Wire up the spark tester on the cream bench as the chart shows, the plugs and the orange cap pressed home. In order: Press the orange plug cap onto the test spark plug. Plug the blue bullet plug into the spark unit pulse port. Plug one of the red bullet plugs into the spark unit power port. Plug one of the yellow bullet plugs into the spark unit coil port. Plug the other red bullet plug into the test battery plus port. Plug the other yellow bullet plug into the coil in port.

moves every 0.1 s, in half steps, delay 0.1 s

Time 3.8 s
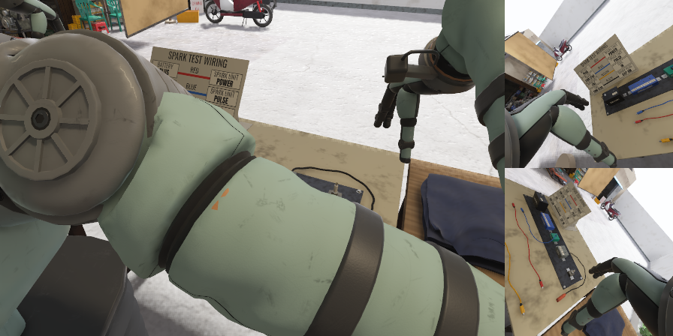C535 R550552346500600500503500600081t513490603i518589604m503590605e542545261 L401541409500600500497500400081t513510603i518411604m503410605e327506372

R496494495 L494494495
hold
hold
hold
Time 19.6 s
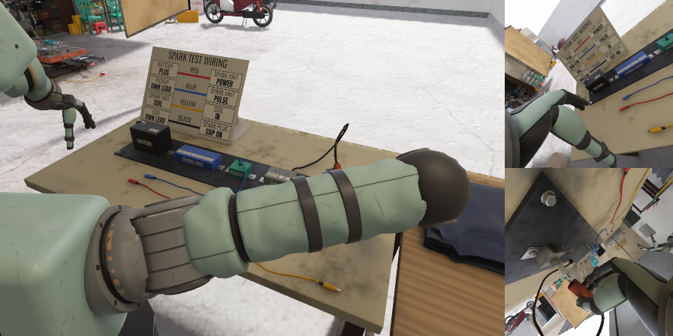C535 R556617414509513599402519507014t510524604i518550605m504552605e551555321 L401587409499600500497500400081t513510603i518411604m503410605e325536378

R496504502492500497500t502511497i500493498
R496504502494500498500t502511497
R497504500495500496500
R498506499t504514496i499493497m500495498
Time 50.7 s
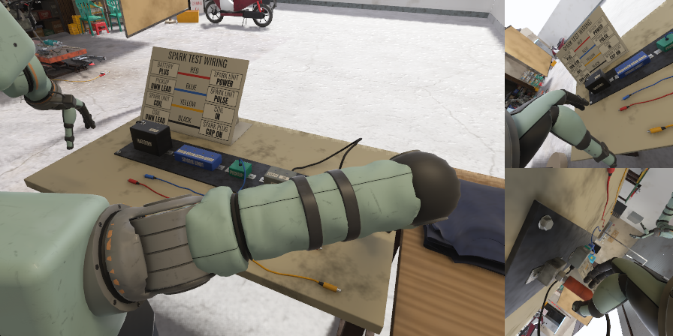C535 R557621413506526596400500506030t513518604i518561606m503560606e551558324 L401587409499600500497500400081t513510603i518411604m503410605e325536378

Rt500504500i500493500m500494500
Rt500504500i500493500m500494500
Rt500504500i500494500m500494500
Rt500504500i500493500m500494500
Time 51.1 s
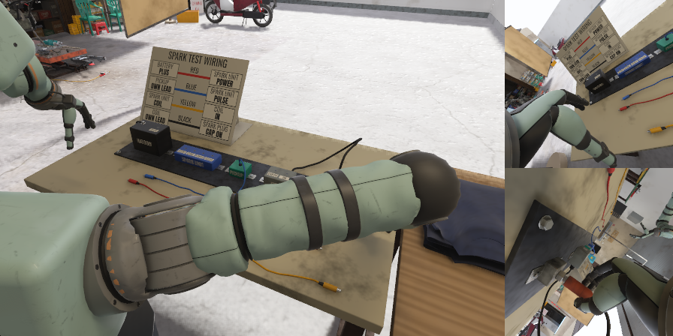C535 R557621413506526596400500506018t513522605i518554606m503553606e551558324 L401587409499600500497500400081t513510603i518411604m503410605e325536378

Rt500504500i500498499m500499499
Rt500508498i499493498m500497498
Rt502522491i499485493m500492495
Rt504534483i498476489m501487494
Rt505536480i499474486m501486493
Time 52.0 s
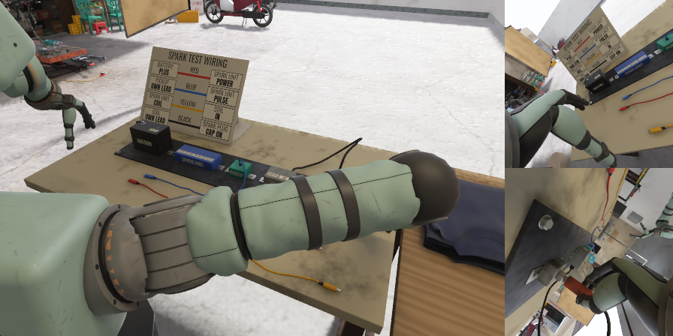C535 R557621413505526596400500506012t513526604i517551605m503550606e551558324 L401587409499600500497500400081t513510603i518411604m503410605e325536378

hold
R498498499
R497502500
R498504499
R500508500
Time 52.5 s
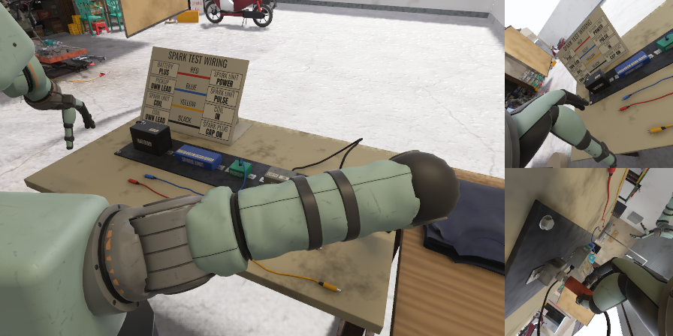C535 R557622413506526596400500506012t512526604i517551605m500550605e551558325 L401587409499600500497500400081t513510603i518411604m503410605e325536378

R500512500
R501514498
R503516500
R503518500
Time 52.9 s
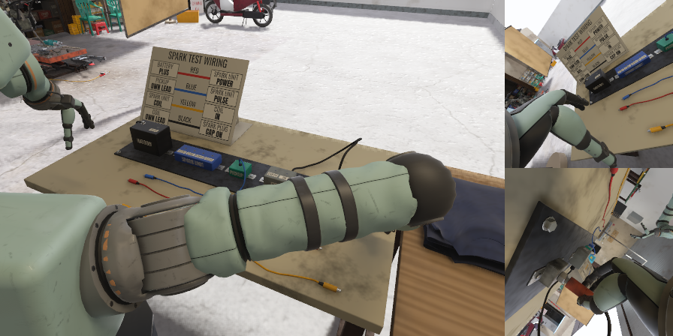C535 R557622413505525597400500506012t510526604i517551605m500550606e551559326 L400587408500600500497500400081t513510603i518411604m503410605e326536378

hold
hold
hold
hold
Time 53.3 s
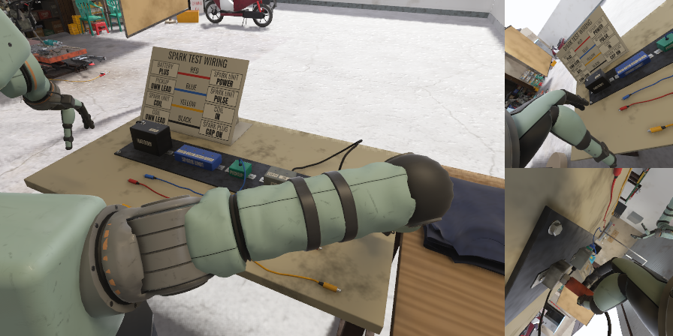C535 R557624413505525597400500506012t510526604i517551605m500551606e551560326 L400587408500600500497500400081t513510603i518411604m503410605e326536378

Li499500500m500506500
Li498500500m500528495
Li496500500m501547477
Ri499474486m504484491 Li496500500m502544463
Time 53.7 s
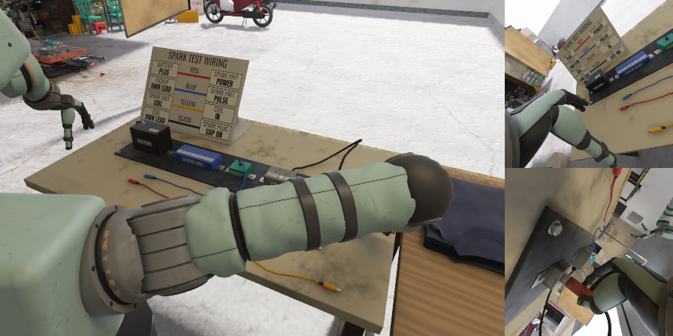C535 R557624413505526597400500506012t510526604i517551605m500551606e551560326 L400587409500600500497500400081t513510603i517411604m503420605e326536378

Lm503525466
hold
Lm500502493
Lm500500495
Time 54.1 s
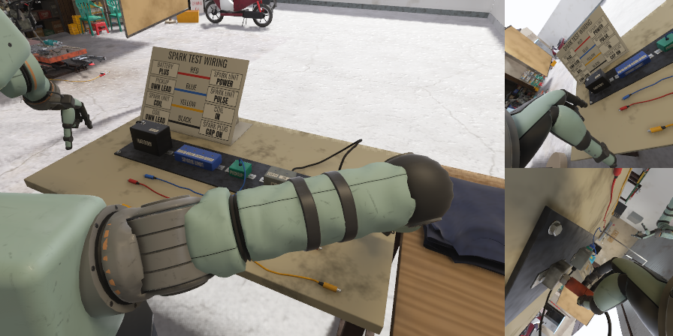C535 R557624413505526597400500506012t510526604i518550605m499550605e551560326 L400587409500600500497500400060t513511603i513412604m505463567e326536378

Rt506528488i499480490m504487493 L503500502t500498501i500503501
R503504500t502510497i499493497m502496498 L515512517502504507500t500492501i500508499
R503498500t500499500i501500500m500501500 L527526534502508514500t500489498i500512494
R503496500t500499500i501501500 L537540547503512520500t500488494i500512489
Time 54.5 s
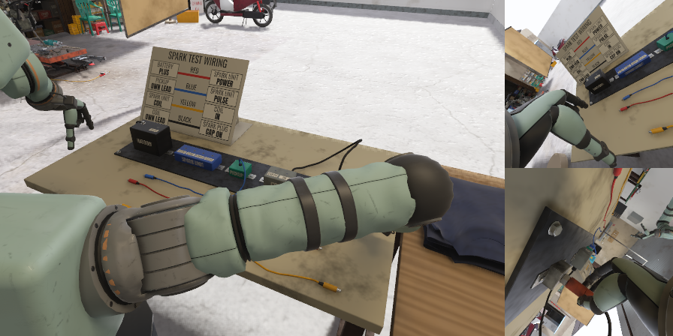C535 R557624413506526596400500506013t510526604i516551605m499551606e551560326 L401588410498600500496500400057t513509604i513416605m505463562e327537379

R503494500t500498500i501501500m499501500 L542548553504514524500i500510487
Rt500497500i500501500m499501500 L544550557508516526500i500509492
R499492494t501495500i501504500m500506499 L543552559508516526500t497502492i501510496
R497484478t502490500i500510499m501511498 L543554559506516525500t499504490i501508499
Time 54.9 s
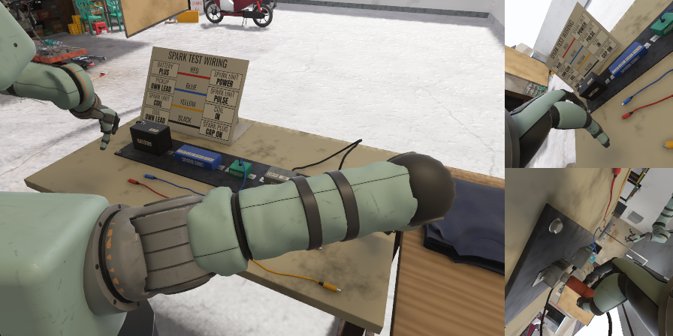C535 R558624414506526596400500506018t510524604i518555606m499554606e551559326 L411599423480598504485501401031t514491605i513432592m505463562e342544388

R495474461t502492501i500511499m503511499 L542556557507516523500t499501488
R490462441501498498500i500506499m504506500 L538562552507514523500t499494492
R481452430500494500500t501498500i500501500 L533568546507514520500t500490495i500501500
R460444437500486500500t501500500 L522570530508512516500t501490497
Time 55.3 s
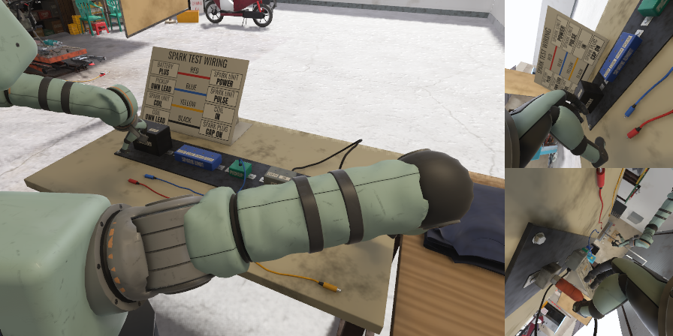C535 R557619406506526596400500506037t512515604i518565605m501564605e550553318 L420612436462592510475500403028t513492593i514440591m505463562e358554392

R438440452500478500500m501499500 L512570514504508511500t500498499i500503499
R424442467502474501500e489476459 L504564505504506505500t500494498i501510496m500500498
R420446479502472501500e492486468 L499556502503504502500t500499500i500500501m500501500
R425452485500472500500 L498544499502502501500t501498500i500498501
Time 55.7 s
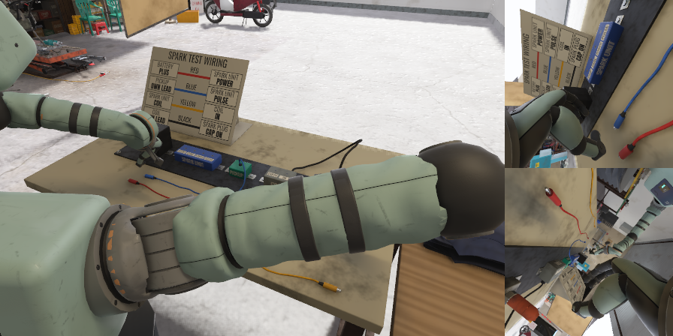C535 R542606394491526596400500490036t512515604i518564605m503564605e547543304 L423629441454587515468500405015t513482590i515445589m505463561e367568393

R434458487499474502500 L498530499502502501500i499495502m500500501
R446466488499478502500 L500514497
R458472493500484500500 L498502496
R475482496 Li500499500
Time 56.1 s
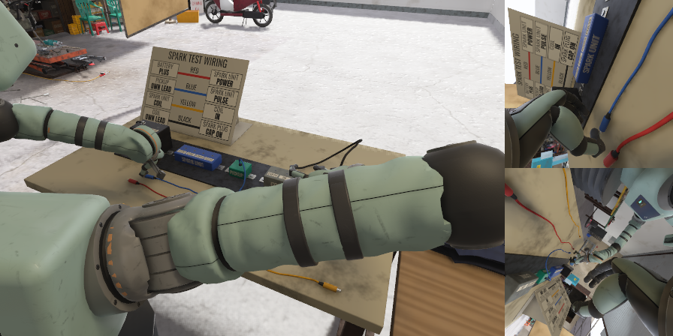C535 R530598392476526593403500475036t512515604i518564605m503564605e546541301 L423635441453587516467500405016t514481591i514441591m505464562e368570393

R490492497502496501500
hold
R498498499
hold
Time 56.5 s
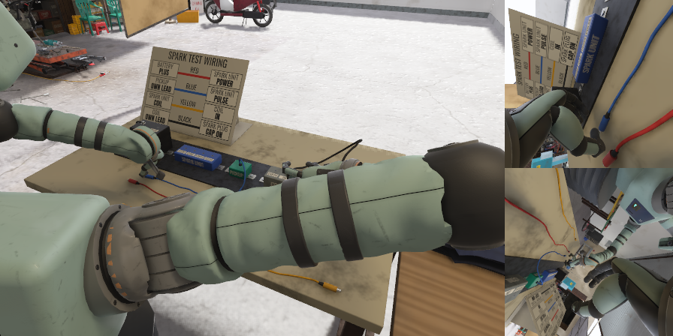C535 R527596392472526593404500471036t512515604i518564605m503564605e545541301 L423635441453587516467500405017t514481591i514440591m505463562e367570393

hold
L497516498
L498534496
L498532496
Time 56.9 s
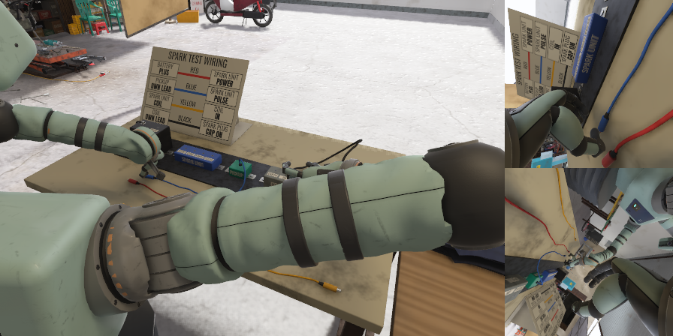C535 R527597392472526593404500471036t512515604i518564605m503564605e545541301 L423637441453587516467500405017t514481591i514440591m505463562e368572393

L498522499
L498510499
hold
hold
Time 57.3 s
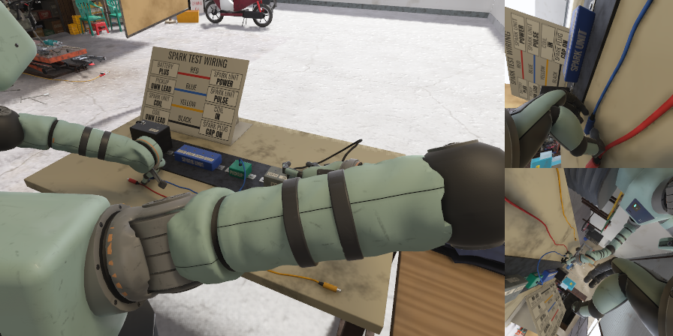C535 R527597392472526593404500471036t512515604i518564605m503564605e545541301 L423642441453587516467500405017t514481590i514440591m505463562e369575393

hold
Lt501495500i501505500
hold
hold
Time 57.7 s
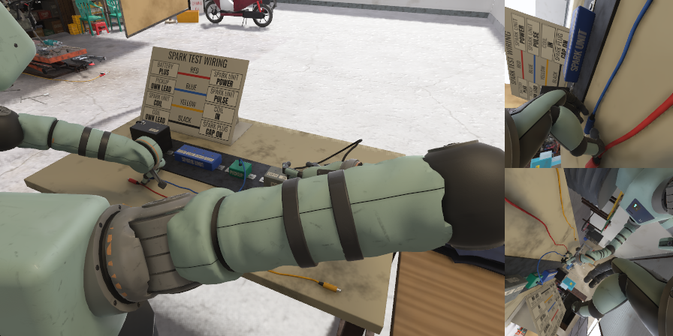C535 R527597392472526593404500471036t512515604i518564605m503564605e546541301 L423642441453587516467500405016t514481590i514441591m505463562e369575393

Li500504500
Li500504501
Lt500498501i500504501
Lt500498501i500504501
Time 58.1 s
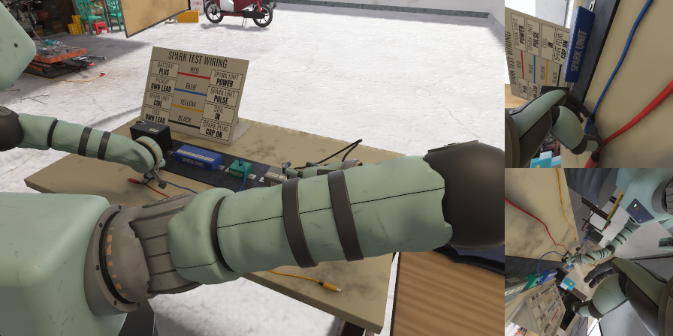C535 R527597392472526593404500471036t512515604i518564605m503564605e546541301 L423642441453587516467500405009t514476590i515446591m505463562e369575393

Lt500497500i500505500
Lt500497500
Lt501497500i501505500
Lt501497500i501504500
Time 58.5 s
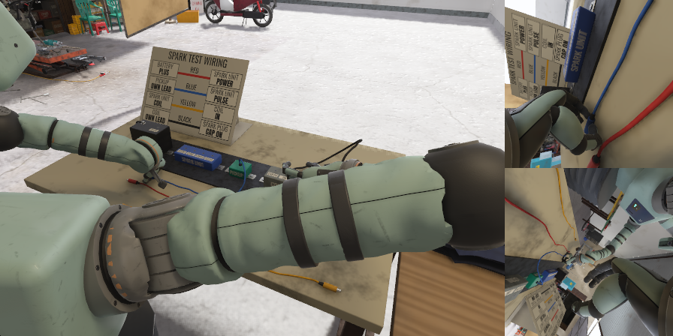C535 R527597392472526593404500471036t512515604i518564605m503564605e546541301 L423642441453587516467500405004t514473590i515451591m505463562e369575393

Lt501498499i501503499
Lt502489494i502510494m500500498
Lt503482489i504516488m500500497
Lt503480488i504518487
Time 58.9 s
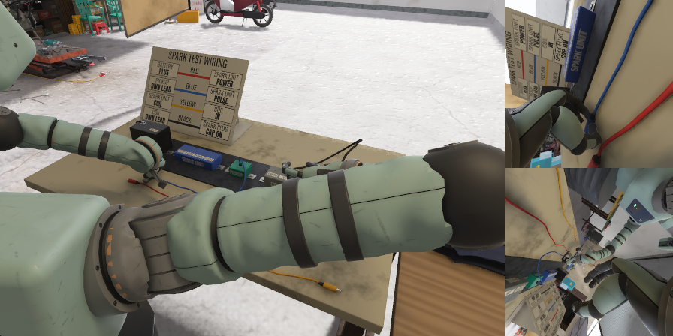C535 R527597392472526593404500471036t512515604i518564605m503564605e546541301 L423642441453587516467500405002t515472590i517452591m505463561e368575393

Lt503479487i504519486m500500497
Lt502480488i504519487m500500497
hold
Lm500500497
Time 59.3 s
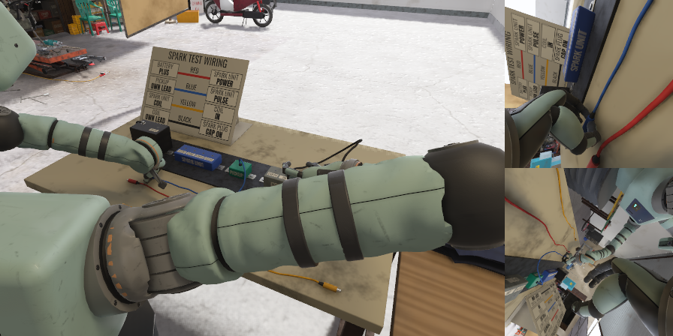C535 R527597392472526593404500471036t512515604i518564605m503564605e545541301 L423642441453587516467500405000t515470589i516452590m505463558e369575393

hold
hold
L498480496500498497500i504519486m500500498
L498458496499498494500
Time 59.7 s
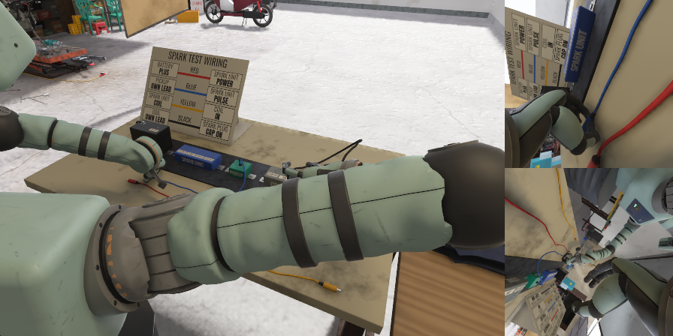C535 R527597392472526593404500471036t512515604i518564605m503564605e545541301 L423642441453587516467500405000t514470589i516453591m505463555e369575393

L498436499500498490500t503485492i504517489m500500498
L500420500501496486500t502489495i502513492m500499498
L509428505499492479500t502493497i502510495e487462500
L521444509498490470500i502510494
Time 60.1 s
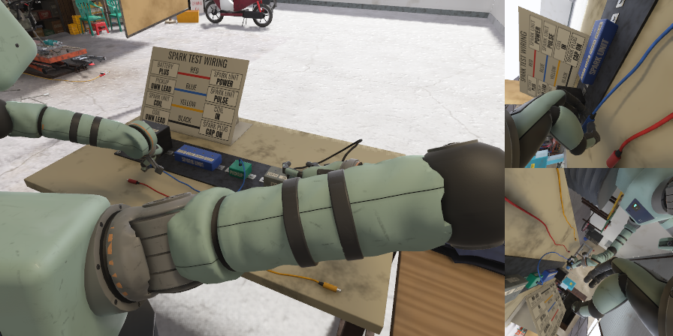C535 R527597392472526593404500471036t512515604i518564605m503564605e545541301 L424630441460590516470503405000t514470589i516453591m505463553e364568393

L527462511500490467500
L529474512500490467500
L529480515500490467500t502489495i501512492
L529484515500490467500t503487494i502514491
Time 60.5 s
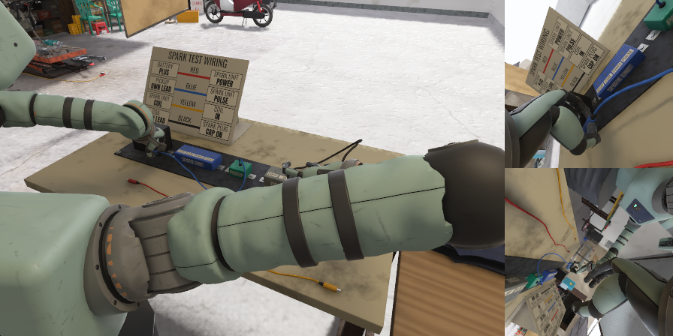C535 R527597392472526593404500471036t512515604i518564605m503564605e546541301 L430621443481597512478508403001t514471590i517453592m505462552e363565393

L529488512500490467500t503485492i502515489
L530488510501490466500t503483490i503517487
L531488512501492466500t503481489i504518486
L530490513500492467500t503480488i504519485
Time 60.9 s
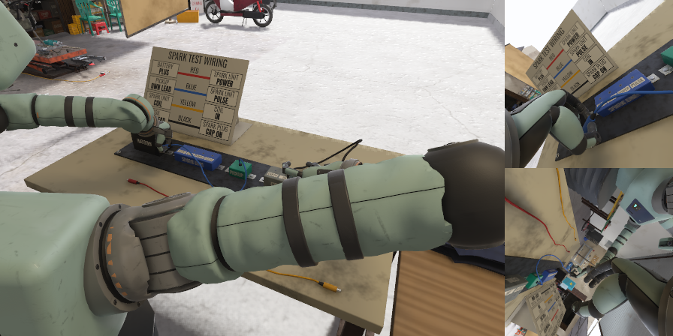C535 R527597392472526593404500471036t512515604i518564605m503564605e546541301 L438618447505599511489512401001t515471590i516453591m505462552e363568393

L530490513500490467500
L529488512501490466500
L530490510501490466500
L531490512501490466500e511516499
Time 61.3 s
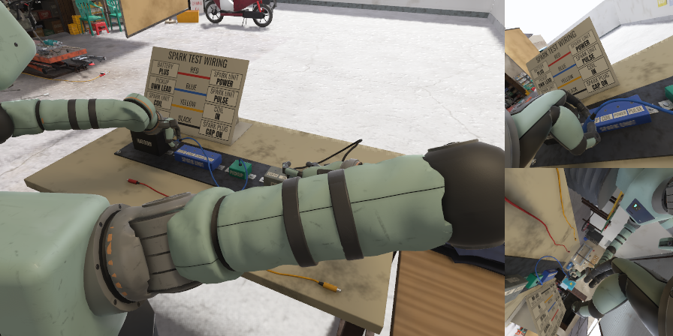C535 R527597392472526593404500471036t512515604i518564605m503564605e546541301 L447617450529595512499512401000t514471589i516453591m505462552e364572393

L531492512500490467500
L531490512500490467500
L530490510501490466500
L530492510501490466500
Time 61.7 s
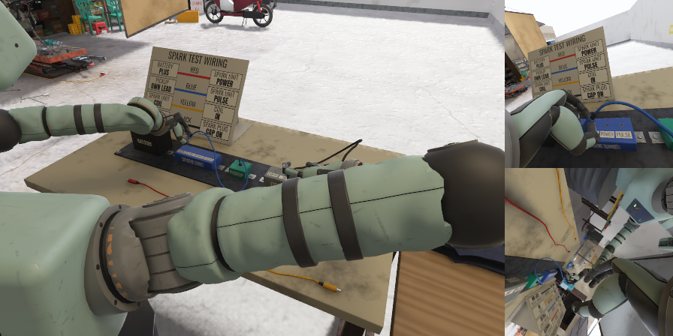C535 R527597392472526593404500471036t512515604i518564605m503564605e545541301 L455615453551585514510511401000t514471589i516453591m505462552e366576393

L531494512501490466500
L531496512500490467500
L531502512500490467500
L530510510501490466500
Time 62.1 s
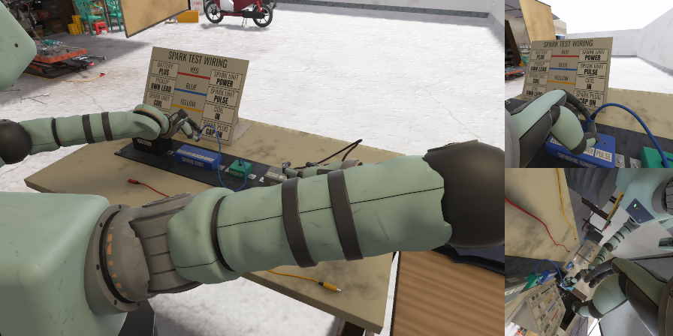C535 R527597392472526593404500471036t512515604i518564605m503564605e545541301 L463613457570569519520506402000t514470589i516453591m505462552e371583391

L525524507502492471500
L518538503500494480500
L512538501501496486500e527526485
L506528499502496491500t504483491i504518486
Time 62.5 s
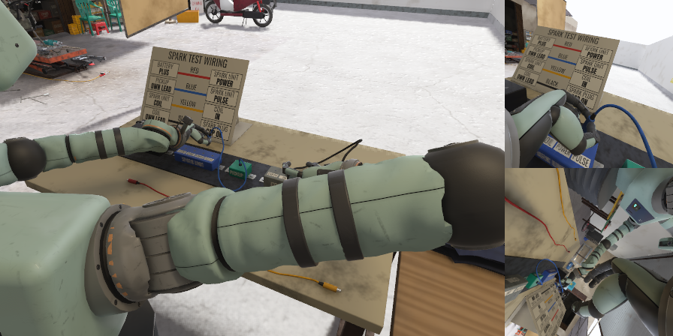C535 R527597392472526593404500471036t512515604i518564605m503564605e545541301 L470619459581553523527501404000t514470589i516453591m505462552e377592388

L501512498t504487494i503515490
Lt503491497i502511493m500499499
Lt503493497i502510493
Lt502492497m500500501
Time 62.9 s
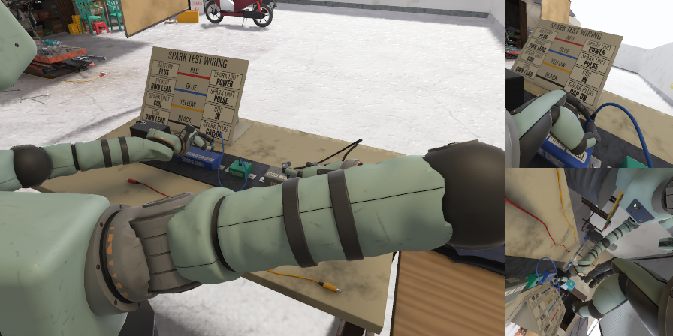C535 R527597392472526593404500471036t512515604i518564605m503564605e545541301 L471623459583550525528500404001t515471590i516453591m505462552e379594386

Lm500501501
hold
L501500498501500496500
L504506498
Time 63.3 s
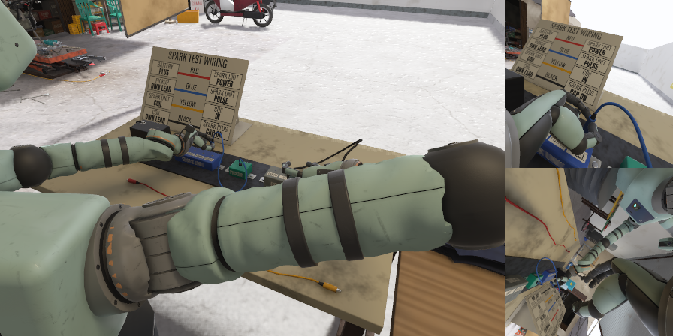C535 R527597392472526593404500471036t512515604i518564605m503564605e545541301 L471623459583550525528500404002t515472590i516453591m505462552e379594386

L502508497501500496500
L500506497
L498504496
L497504498
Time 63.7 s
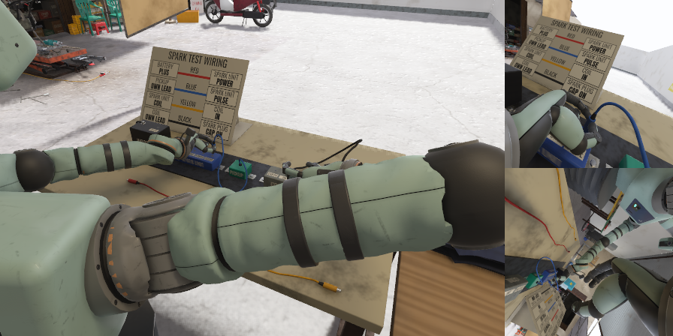C535 R527597392472526593404500471036t512515604i518564605m503564605e545541301 L472625460585547525528500404002t515472590i516453591m505462552e380596385

L497506498
L497506498
L495502496
L492500497t502490495
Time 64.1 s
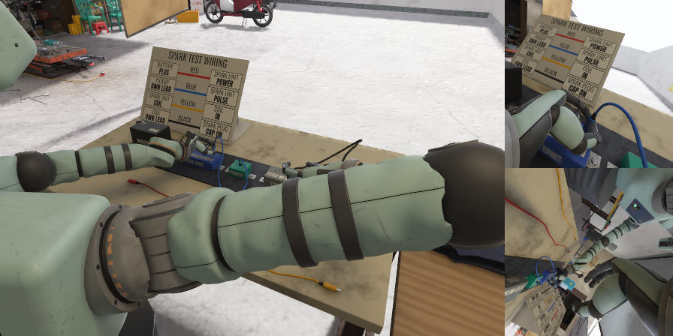C535 R527597392472526593404500471036t512515604i518564605m503564605e545541301 L472627460585547525528500404002t515472590i516453591m505462552e381597385

L490498497t502487494i502512492
L490498497t502485493i502514490
Lt502483491i503516488
Lt502482490i504518486
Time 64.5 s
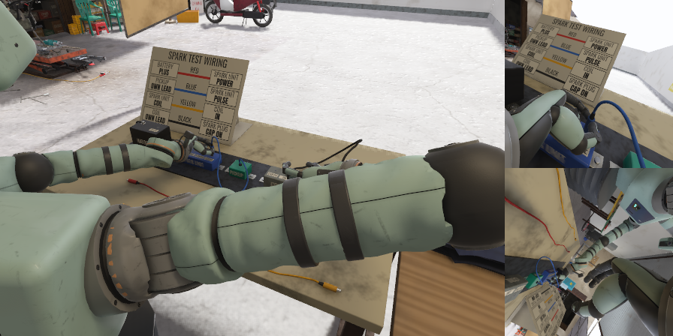C535 R527597392472526593404500471036t512515604i518564605m503564605e546541301 L471627460585547525528500404001t515472590i516453591m505462552e379598385

Lt503480488i505519484
hold
hold
L498502493
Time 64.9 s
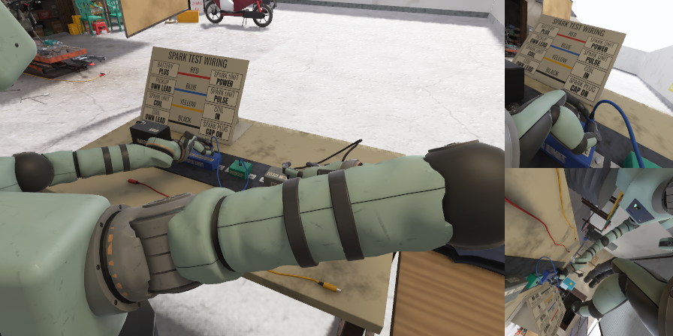C535 R527597392472526593404500471036t512515604i518564605m503564605e546541301 L471627460585547525528500404001t515471590i516453591m505462552e379598385

L498506493
L499510494
L499512494
L499514494t502481490
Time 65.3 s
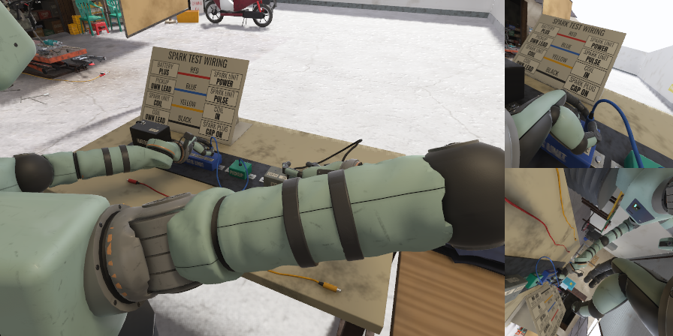C535 R527597392472526593404500471036t512515604i518564605m503564605e546541301 L471628459585547525528500404000t516471589i515453591m505462552e380598384

L498516496
L497516498t501483492
L497514498t501482490i504519486
L495512496
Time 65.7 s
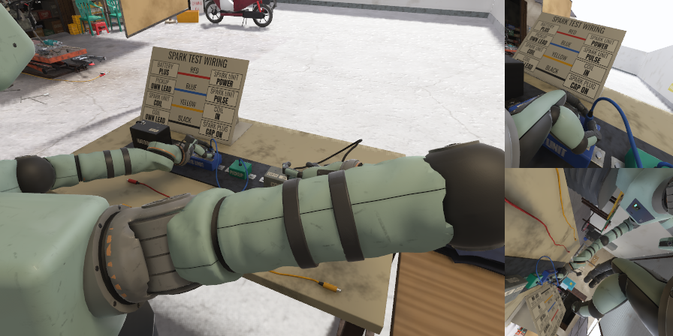C535 R527597392472526593404500471036t512515604i518564605m503564605e546541301 L471630459585547525528500404000t516470588i516453591m505462552e381599384

hold
hold
hold
L495506496t500490496i501511494
L495502496t500500499i500501500
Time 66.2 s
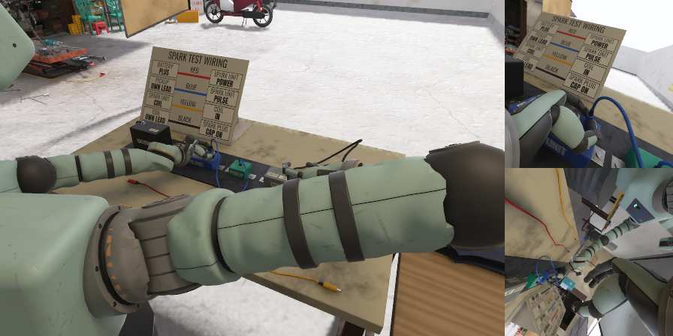C535 R527597392472526593404500471036t512515604i518564605m503564605e546541301 L471630459584547525528500404000t517469588i516453591m505462552e381599384

L497498498t500501500i499500500
L497494498t499502500i498499499
Lt499502500i499499499
L495494496t500502501i500498499
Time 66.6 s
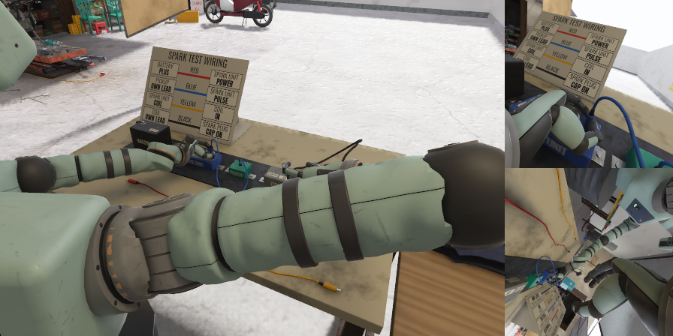C535 R527597392472526592404500471036t512515604i518564605m503564605e546541301 L471630459584548525528500404003t517472589i516451592m505462552e380599384

L482482494t498509501i498490499m500501504
L467468487t498509501i498488499m500500505e455492516
L451456482500500503500t497507501i498491500m500500506
L440448479501502506500t498502501i499498501m500500505
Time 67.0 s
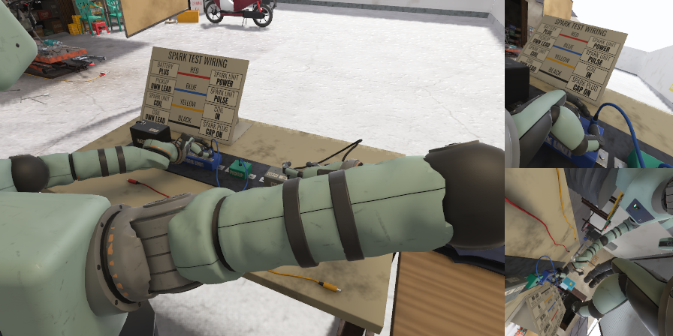C535 R527597392472526593404500471036t512515604i518564605m503564605e545541301 L467627458584547525529500404014t516479590i515442591m505463555e374599386

L437456477499506514500m500500504
L440468476500510526500i500501500m500501503e435452518
L449480478500512533500m500500502
L457490480499512534500
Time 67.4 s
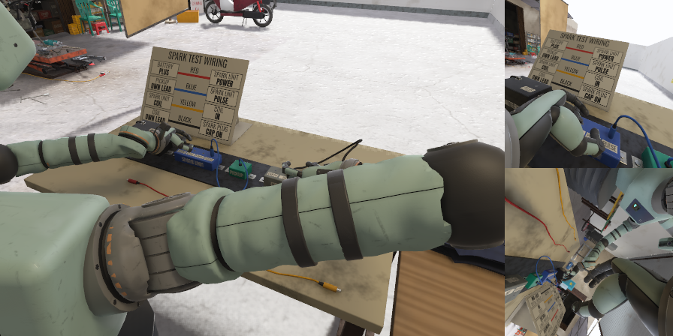C535 R527596392472526593404500471036t512515604i518564605m503564605e545541301 L454618454579557523525504403017t514481591i514440592m505463561e358593390

L462496481500512536500
L465498480500512536500
L466498482500510533500
L467498484500510533500
